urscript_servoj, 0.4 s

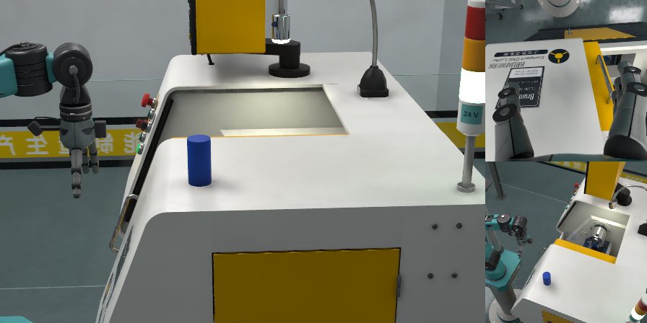R joints -11 -9 96 0 94 -79, 288 51 1293, 0 0 -100, 0 100 0, 106, tips 0 -64 122, 19 62 123, 0 62 123, -19 62 123. Camera 529 -1418 1871, 5 94 -35, 100 -5 -1
servoj([-0.1874, -0.1629, 1.6716, -0.0032, 1.6322, -1.3800])
rq_move(0)
set_thumb([0.000, -0.064, 0.122])
set_index([0.019, 0.062, 0.123])
set_middle([0.000, 0.062, 0.123])
set_ring([-0.019, 0.062, 0.123])

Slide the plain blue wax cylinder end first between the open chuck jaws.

servoj([-0.1717, -0.2071, 1.6799, 0.1137, 1.5254, -1.2131])
rq_move(48)
set_thumb([0.000, -0.050, 0.121])
set_index([0.019, 0.048, 0.123])
set_middle([0.000, 0.048, 0.123])
set_ring([-0.019, 0.048, 0.123])
